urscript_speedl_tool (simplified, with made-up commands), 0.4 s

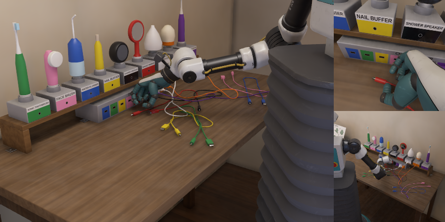R -98 510 1294, -36 86 -37, -71 0 70, 13, tips 18 27 106, 18 67 108, 6 44 75, -10 40 66, -22 39 60. Base. Camera 533, 0 38 93, 100 1 0

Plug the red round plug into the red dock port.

speedl(in_tool([-0.011, 0.001, 0.061, 0.02, 0.02, -0.02]), a=5)
rq_move(220)
set_thumb([0.000, 0.000, 0.000])
set_index([0.000, 0.000, 0.000])
set_middle([0.000, 0.000, 0.000])
set_ring([0.000, 0.000, 0.000])
set_little([0.000, 0.000, 0.000])
set_base([0.000, 0.000, 0.000])
